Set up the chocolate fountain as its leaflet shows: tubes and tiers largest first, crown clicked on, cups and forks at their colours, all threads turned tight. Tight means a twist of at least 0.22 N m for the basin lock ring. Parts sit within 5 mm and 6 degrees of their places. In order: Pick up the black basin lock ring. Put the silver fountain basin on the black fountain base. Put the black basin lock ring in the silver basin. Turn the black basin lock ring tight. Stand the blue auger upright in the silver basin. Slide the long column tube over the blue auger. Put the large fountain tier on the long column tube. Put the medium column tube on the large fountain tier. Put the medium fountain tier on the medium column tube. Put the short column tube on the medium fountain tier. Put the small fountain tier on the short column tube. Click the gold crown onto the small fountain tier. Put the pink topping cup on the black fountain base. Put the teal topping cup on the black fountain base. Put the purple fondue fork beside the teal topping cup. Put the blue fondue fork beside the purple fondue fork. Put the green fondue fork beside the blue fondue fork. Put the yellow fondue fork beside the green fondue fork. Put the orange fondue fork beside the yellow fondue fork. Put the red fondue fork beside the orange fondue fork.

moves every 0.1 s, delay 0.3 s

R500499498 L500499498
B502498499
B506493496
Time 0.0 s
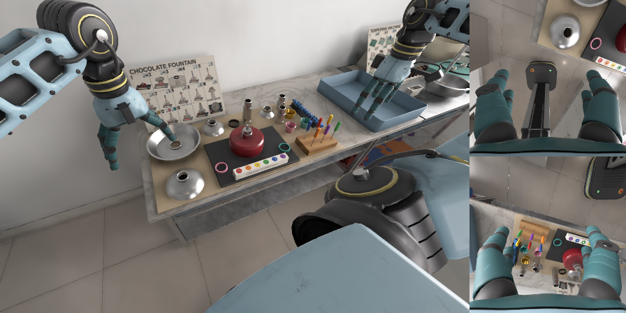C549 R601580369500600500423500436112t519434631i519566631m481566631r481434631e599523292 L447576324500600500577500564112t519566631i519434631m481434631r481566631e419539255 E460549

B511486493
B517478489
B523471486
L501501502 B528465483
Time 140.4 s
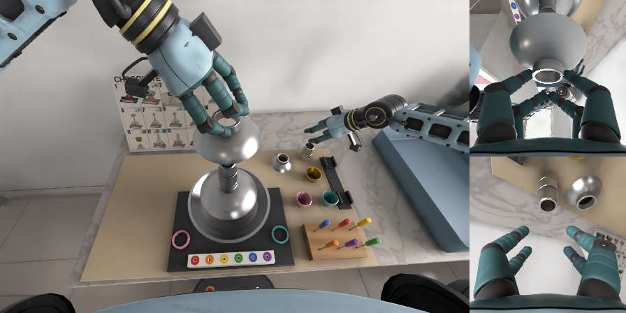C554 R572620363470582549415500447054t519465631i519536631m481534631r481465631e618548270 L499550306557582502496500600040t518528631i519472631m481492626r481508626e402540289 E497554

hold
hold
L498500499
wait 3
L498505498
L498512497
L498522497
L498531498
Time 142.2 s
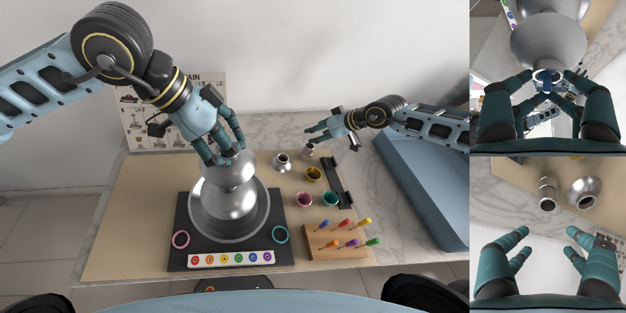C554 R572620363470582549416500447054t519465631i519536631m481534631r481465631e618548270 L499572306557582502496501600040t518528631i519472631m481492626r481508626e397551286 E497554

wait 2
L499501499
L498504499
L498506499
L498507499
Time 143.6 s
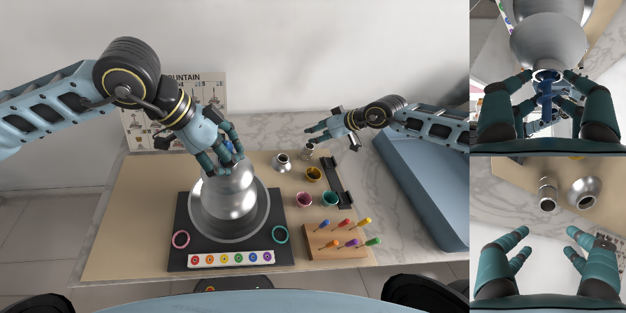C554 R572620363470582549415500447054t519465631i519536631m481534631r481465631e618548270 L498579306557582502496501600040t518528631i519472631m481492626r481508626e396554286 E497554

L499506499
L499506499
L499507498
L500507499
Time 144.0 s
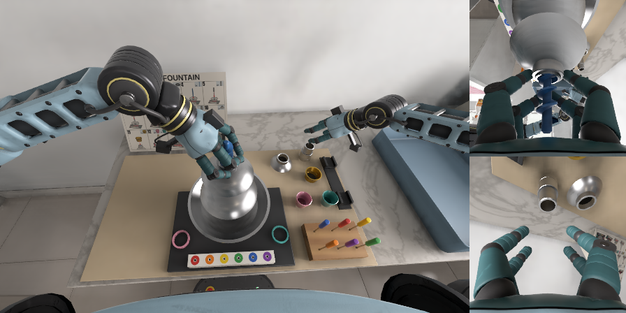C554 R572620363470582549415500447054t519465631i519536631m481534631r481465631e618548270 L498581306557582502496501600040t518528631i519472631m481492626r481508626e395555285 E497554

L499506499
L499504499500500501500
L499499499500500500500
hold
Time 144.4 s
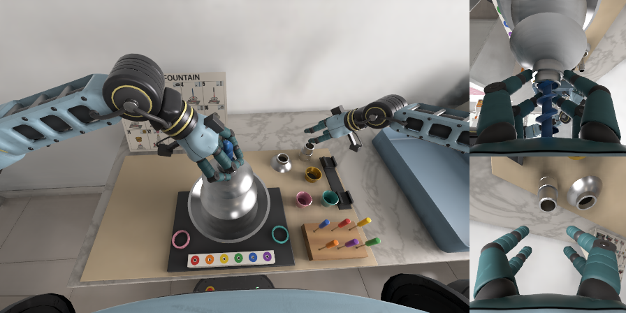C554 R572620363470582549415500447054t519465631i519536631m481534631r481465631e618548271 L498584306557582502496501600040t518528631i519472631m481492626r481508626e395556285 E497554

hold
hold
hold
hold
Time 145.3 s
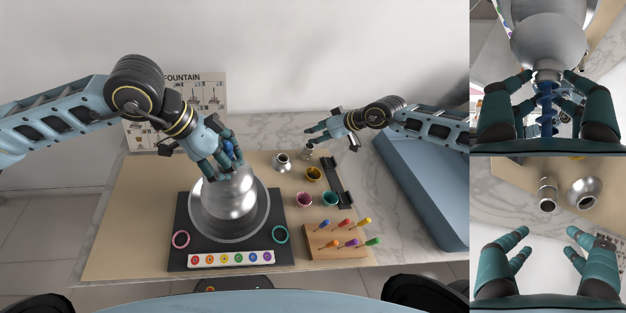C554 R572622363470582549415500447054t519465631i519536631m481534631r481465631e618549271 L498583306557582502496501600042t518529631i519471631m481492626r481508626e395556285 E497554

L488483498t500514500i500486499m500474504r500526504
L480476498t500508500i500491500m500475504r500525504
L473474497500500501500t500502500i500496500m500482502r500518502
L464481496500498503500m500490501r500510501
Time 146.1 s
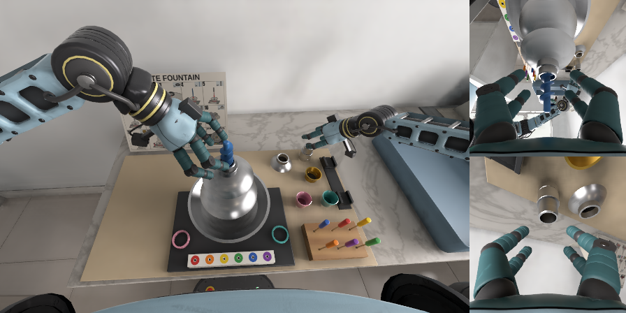C554 R572628363469582549416500447054t519465631i519536631m481534631r481465631e617550273 L486575306555584503494500600065t518540631i519459631m481462631r481538631e388552278 E497554

L437520509498489509500
R500499499 L442521521498489509500
L447520532498489510500
L451519540497489510500
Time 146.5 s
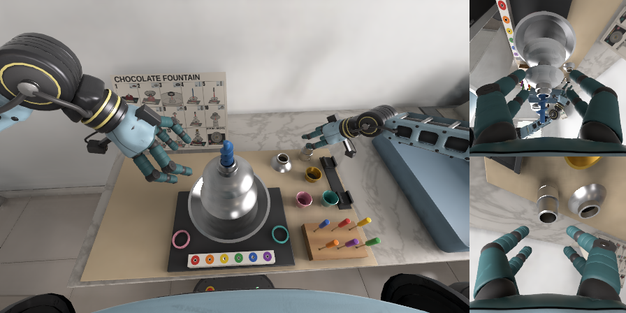C554 R572628363469582549416500446054t519465631i519536631m481534631r481465631e617550273 L466579306547588509482500598065t518540631i519459631m481461631r481539631e378552263 E497554

L453518545497488510500
L452517544497488510500
L450514541498489509500
L450512534498490508500
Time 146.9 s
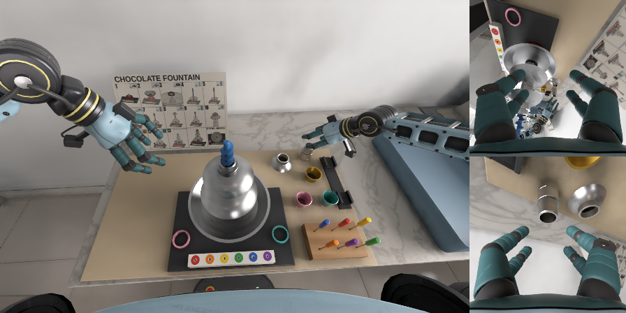C554 R572628363469582549415500447054t519465631i519536631m481534631r481465631e617550273 L449586319537592511470501595065t518540631i519459631m481460631r481540631e377553260 E497554

L453509528498491507500
L460507521499493506500e501497503
L469504516499494505500
L480503509
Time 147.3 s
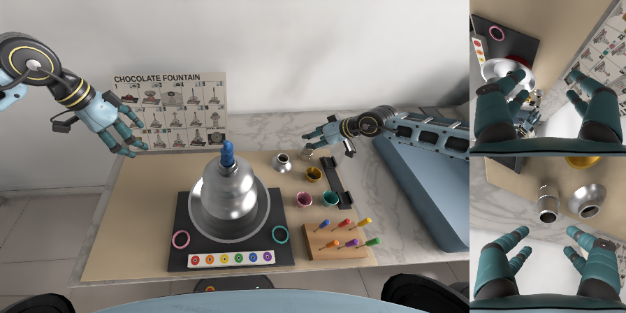C554 R572628363470582549415500447054t519465631i519536631m481534631r481465631e617550273 L433590331528595511459501591065t518540631i519459631m481460631r481540631e378554262 E497554

L490501504
hold
hold
hold
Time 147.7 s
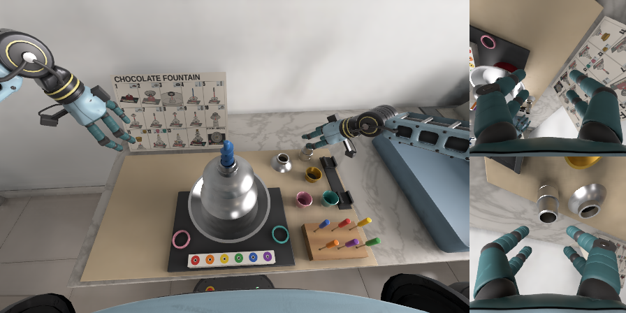C554 R572628363469582549415500447054t519465631i519536631m481534631r481465631e617550273 L425591335523597511455500589065t518540631i519459631m481460631r481540631e378553262 E497554

hold
hold
hold
L501499499
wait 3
R499507500
R497514501
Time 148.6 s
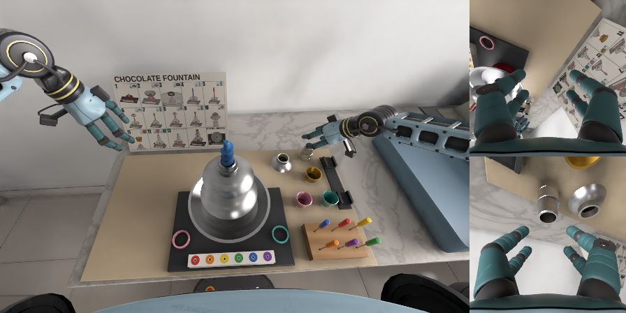C554 R572628363469582549415500447054t519465631i519536631m481534631r481465631e617550273 L425591336523597512454500589065t518540631i519459631m481460631r481540631e378553262 E497554

R496520503
R497521503
R497521503
R497520503
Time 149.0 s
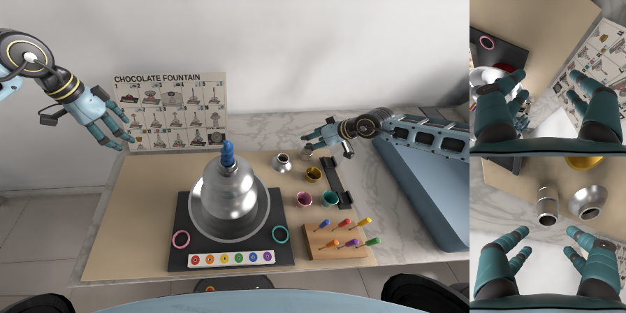C554 R571632364469582549416500446054t519465631i519536631m481534631r481465631e616551275 L425591336523597512454500589065t518540631i519459631m481460631r481540631e378553262 E497554

R498514502
hold
hold
hold
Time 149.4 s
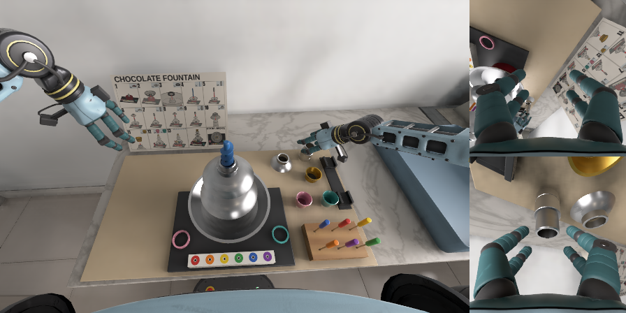C554 R570639365469582548416500446054t519465631i519536631m481534631r481465631e614554278 L425591336523597512454500589065t518540631i519459631m481460631r481540631e378553262 E497554

Rt500506500i500494500m500494501r500506500
Rt500512500i500488500m500488501r500512500
Rt500512500i500488500m500488500r500512499
Rt500512500i500488500m500488500r500513500
Rt500502500i500496499m500496499r500504499
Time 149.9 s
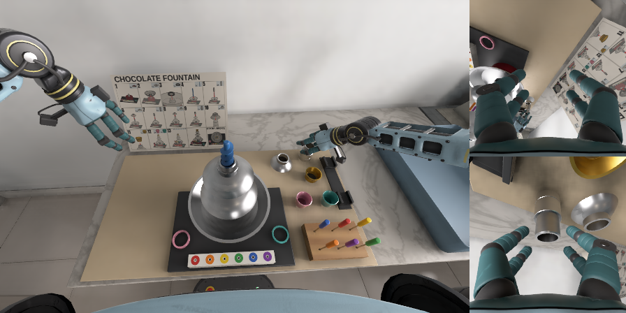C554 R570639365469582549416500447049t519468631i519533631m481532631r481467632e613554278 L425591336523597512454500589065t518540631i519459631m481460631r481540631e378553262 E497554

Rt500505498i500490497m500492497r500509497
Rt500510496i500482494m500486495r500514495
Rt500512495i500481493m500485494r500515494
R499497499t500515496i500479493m500486495r500513495
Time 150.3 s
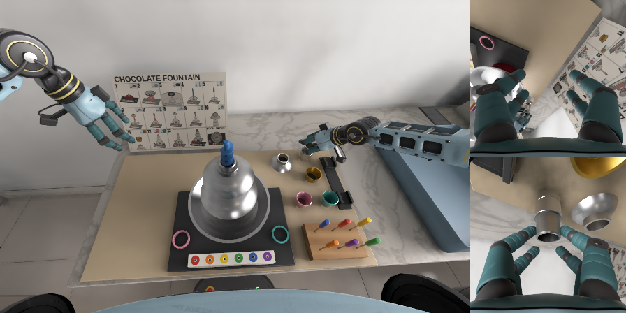C554 R570639365469582549416500447033t519476632i519525632m481520631r481479631e613554278 L425591336523597512454500589065t518540631i519459631m481460631r481540631e378553262 E497554

R499490499i500478493m500492497
R500481498m500496499r500504499
R499473498
R498468497500498500500
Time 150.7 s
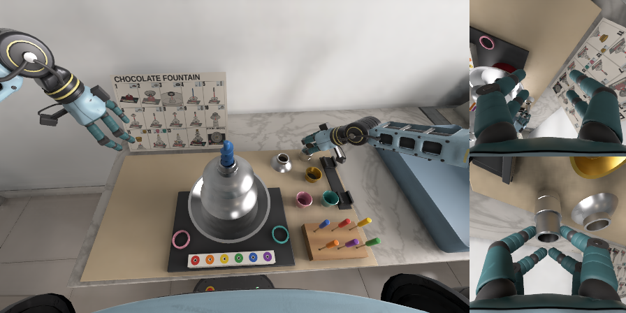C554 R570639365469582549416500446030t519477630i519524631m481506626r481493626e613554278 L425591336523597512454500589065t518540631i519459631m481460631r481540631e378553262 E497554

R495461496500496500500e506487492 Le501500503
R493454493499494500500
R489445491499491501500
R486439488500489501500
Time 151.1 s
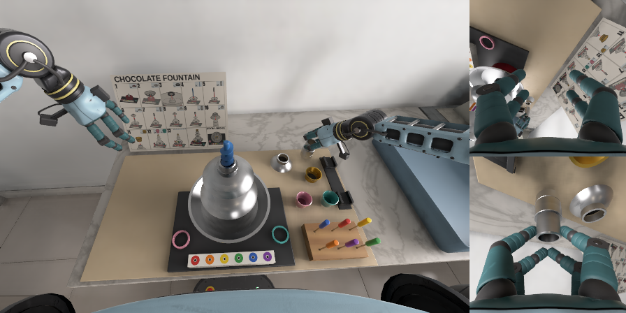C554 R570630365469582549416500446030t519478631i519525631m481506626r481493626e616551275 L425591336523597512454500589065t518540631i519459631m481460631r481540631e378553262 E497554

R480437484500487501500
R475438480500487500500
R470442477500488500500
R466445474500488500500
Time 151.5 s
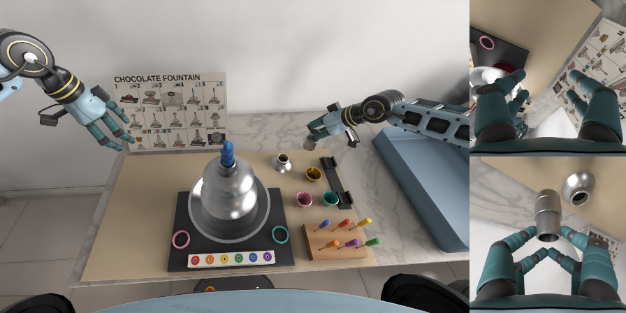C554 R566613362464582545421500438030t519478631i519525631m481506626r481493626e618547270 L425591336523597512454500589065t518540631i519459631m481460631r481540631e378553262 E497554

R463448471499489500500e499485498
R461450469499489500500e497484501
R459453467499490500500e496482502
R457455466500490500500e495484504
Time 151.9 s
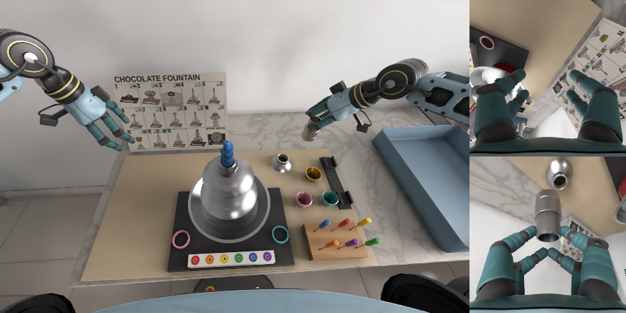C554 R556594355459582540431500428030t519478631i519525631m481506626r481493626e619543267 L425591336523597512454500589065t518540631i519459631m481460631r481540631e378553262 E497554

R456456466500489501500e493482506
R456457466500489501500e491482509
R456457466499489501500
R456457465499489500500
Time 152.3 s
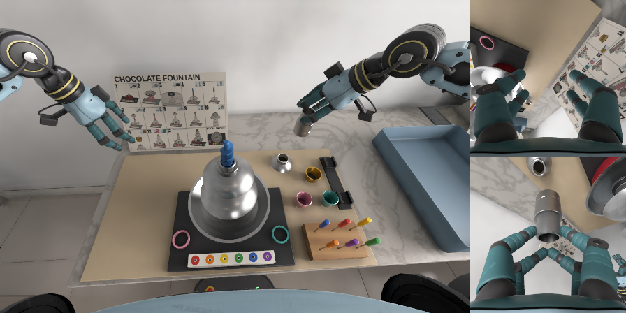C554 R543578345455582535439501421030t519478631i519525631m481506626r481493626e618537268 L425591336523597512454500589065t518540631i519459631m481460631r481540631e378553262 E497554

R456457465499488500500 L500500499
R456457465500488500500
R456457465500489501500
R455458465500490501500
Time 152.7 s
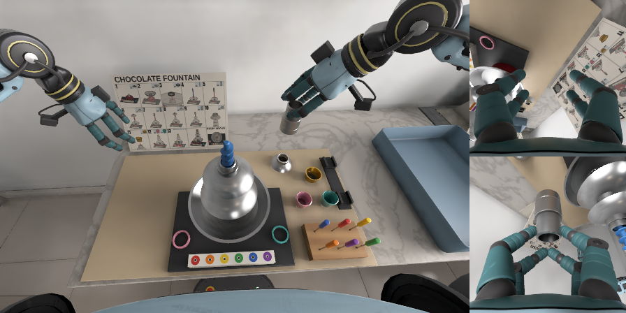C554 R528564334451582530449500414030t519478631i519525631m481506626r481493626e614531272 L425591336523597512454500589065t518540631i519459631m481460631r481540631e378553262 E497554

R454461464499490501500
R453465463499490501500e472472512
R454472464499489501500
R457481466500489501500
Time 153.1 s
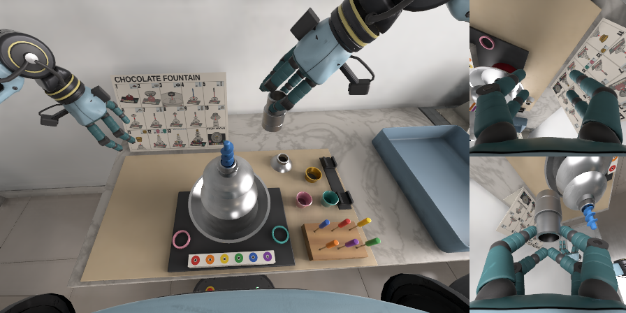C554 R514550323448582524459501409030t519478631i519525631m481506626r481493626e607522276 L425592336523597512454500589065t518540631i519459631m481460631r481540631e378553262 E497554

R464493471500489501500
R472502477500490501500
R484505486
R493503492
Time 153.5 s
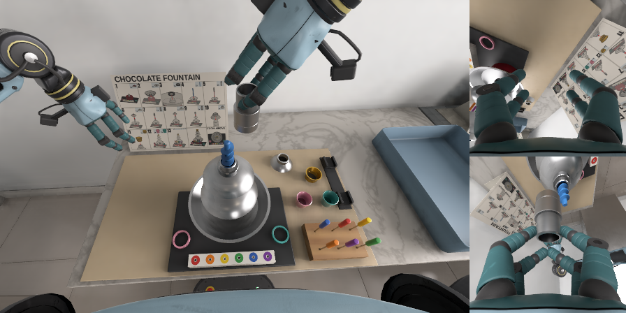C554 R499542312446582517470500405030t519478631i519525631m481506626r481493626e599514280 L425591336523597512454500589065t518540631i519459631m481460631r481540631e378553263 E497554

hold
hold
R501500498500499500500
hold
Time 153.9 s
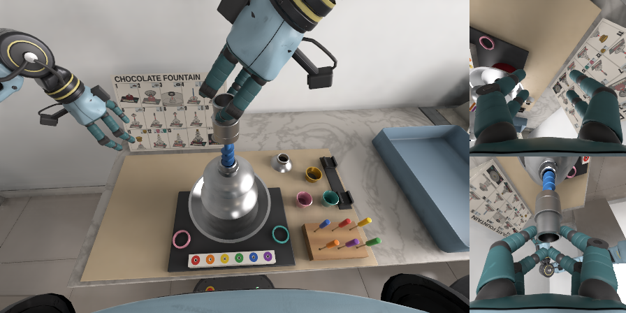C554 R493543307444582513477500403030t519478631i519525631m481506626r481493626e596514281 L425591336523597512454500589065t518540631i519459631m481460631r481540631e378553262 E497554

hold
hold
R501499499
hold
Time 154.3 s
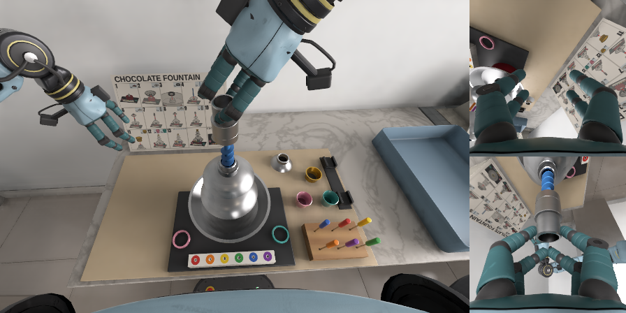C554 R493543307444582513478500402030t519478631i519525631m481506626r481493626e596514282 L425591336523597512454500589065t518540631i519459631m481460631r481540631e378553262 E497554

R502499499
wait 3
R502504498
R502509498499500501500
R502517498
R502523499
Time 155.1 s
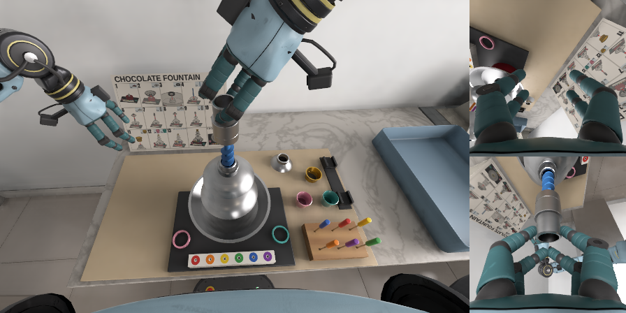C554 R493543307444582513478500402030t519478631i519525631m481506626r481493626e597514281 L425591336523597512454500589065t518540631i519459631m481460631r481540631e378553262 E497554

R502531499
R501536499
R501535498
R501530498e502506502
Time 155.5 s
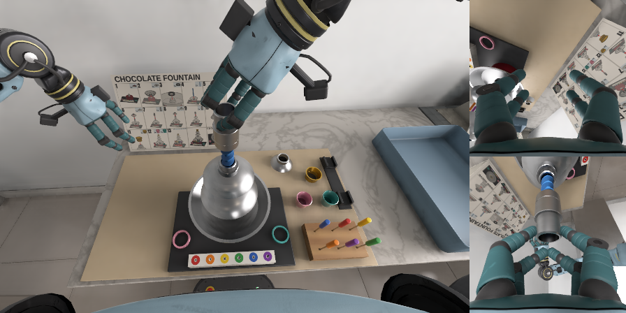C554 R493549307443581512478499402030t519478631i519525631m481506626r481493626e598517282 L425591336523597512454500589065t518540631i519459631m481460631r481540631e378553263 E497554

R501519498
hold
hold
hold
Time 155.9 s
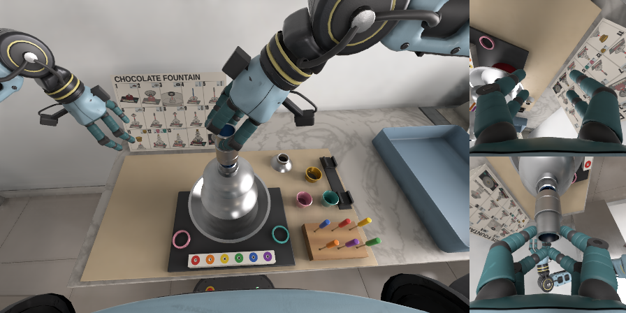C554 R493560307443581512478499402030t519478631i519525631m481506626r481493626e599519283 L425591336523597512454500589065t518540631i519459631m481460631r481540631e378553262 E497554

hold
hold
R500500499500500499500
R500501500
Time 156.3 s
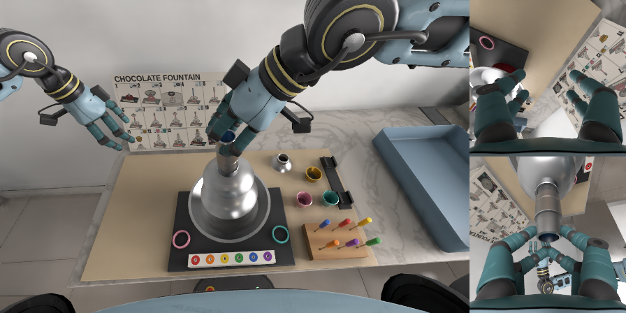C554 R493562307443581512478499402030t519478631i519525631m481506626r481493626e599519283 L425591336523597512454500589065t518540631i519459631m481460631r481540631e378553262 E497554

R500503500
R501505499
R501506499
R501507498
R501507499
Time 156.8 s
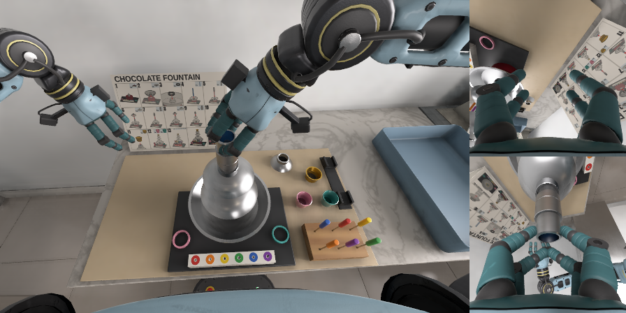C554 R493563307444582512478499402030t519478631i519525631m481506626r481493626e599519284 L425591336523597512454500589065t518540631i519459631m481460631r481540631e378553263 E497554

R501507499
R501506499
R501506498
R501505498
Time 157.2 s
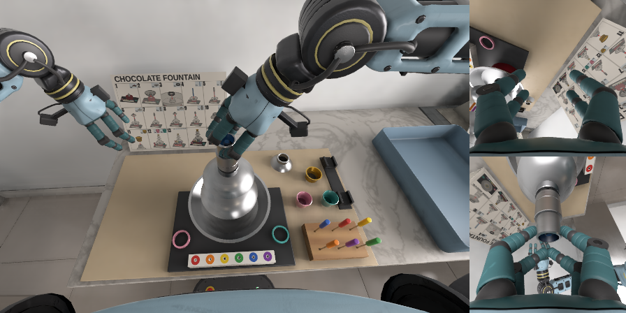C554 R493565307444582512478499402030t519478631i519525631m481506626r481493626e599520284 L425591336523597512454500589065t518540631i519459631m481460631r481540631e378553263 E497554

R501499499
hold
hold
Rt500512496i501477491
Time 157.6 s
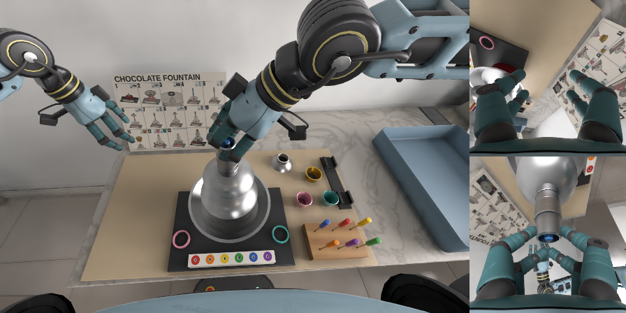C554 R493566307444582512478499402030t519478631i519525631m481506626r481493626e599520284 L425591336523597512454500589065t518540631i519459631m481460631r481540631e378553263 E497554

hold
hold
Rt500512497i501479493
R502499499t500505499i500491498m500499500r500502500
Rt500499500i500501500m500501500r500499500
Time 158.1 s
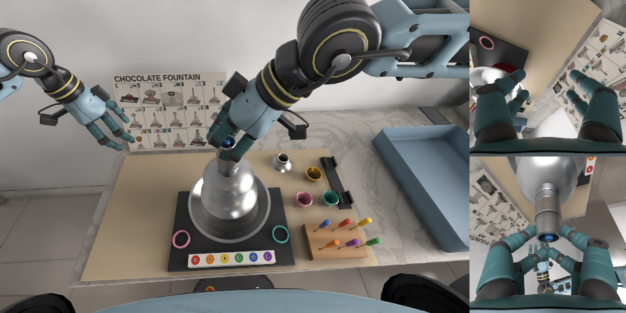C554 R493566307444582512478499402030t519477631i519524631m481506626r481493626e599520284 L425591336523597512454500589065t518540631i519459631m481460631r481540631e378553263 E497554

R502498499t500498500i500503500m500503500r500497500
R506491497t500496500i500504500m500504500r500495500
R512483497t500487500i500512500m500520503r500480503
R520476497t500484500i500517500m500527504r500473504
R527475501t500488500i500511500m500525504r500475504
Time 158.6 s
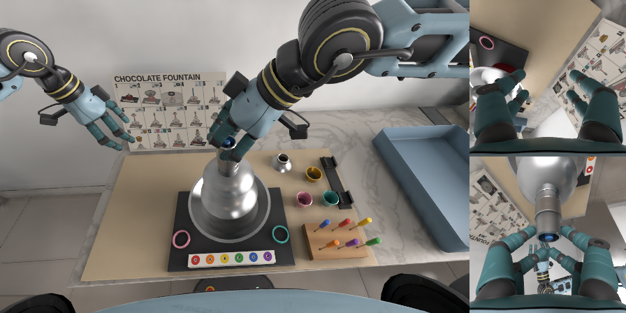C554 R494565307444582512478499402036t519475631i519527631m481509626r481491627e599520284 L425591336523597512454500589065t518540631i519459631m481460631r481540631e378553262 E497554

R532485511500501500500m500517502r500484502
R537499524500503500500r500491501
R540513535500504500500m500505500
R542522542500504500500i500499500
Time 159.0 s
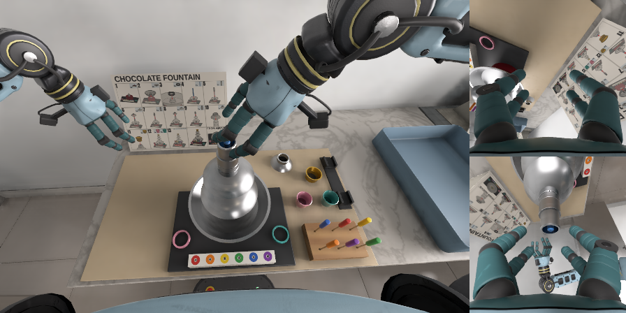C554 R501558308444582512478499403064t519460631i519541631m481535631r481465631e605522279 L425591336523597512454500589065t518540631i519459631m481460631r481540631e378553263 E497554

R544526545500504499500
R544527545500505499500
R544528545501505499500e510517494
R543531545501505499500e507514496
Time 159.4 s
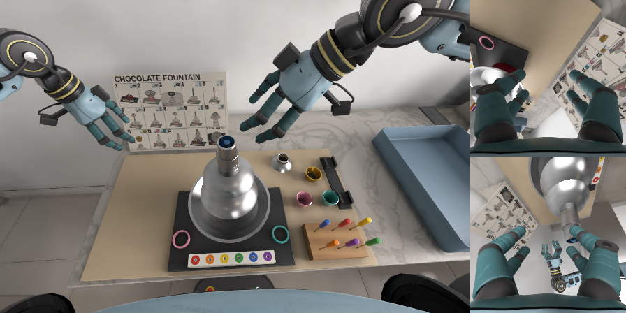C554 R514563321444582514474499404064t519460631i519540631m481539631r481461632e611530276 L425591336523597512454500589065t518540631i519459631m481460631r481540631e378553262 E497554

R542535543501505499500
R540539541501505499500
R536545538501505499500
R532550534501506499500
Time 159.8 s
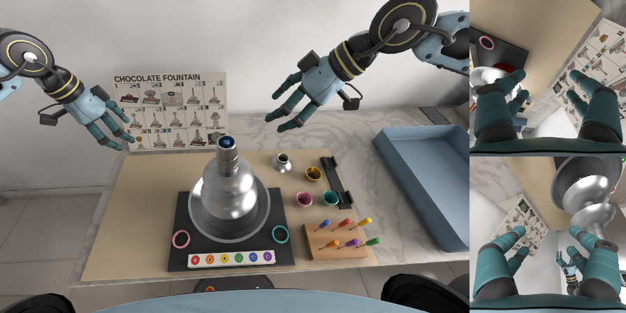C554 R529573336445582517469499405064t519460631i519540631m481540631r481461632e614536274 L425591336523597512454500589065t518540631i519459631m481460631r481540631e378553263 E497554

R528556529501506500500
R524560523501506500500
R519564518501505499500
R514566514501505499500
